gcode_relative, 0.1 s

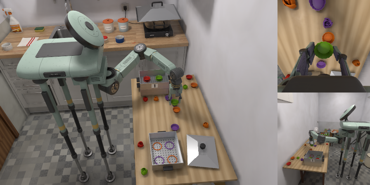R 686 -39 236, 1 -1 -100, 100 -2 1, 56. Base. Camera 429 -1138 1311, 0 75 -66, 100 -4 -4

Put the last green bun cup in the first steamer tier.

G91 G1 X-13.2 Y18.5 Z6.4 A-0.2 B0.0 C0.1 S54.0
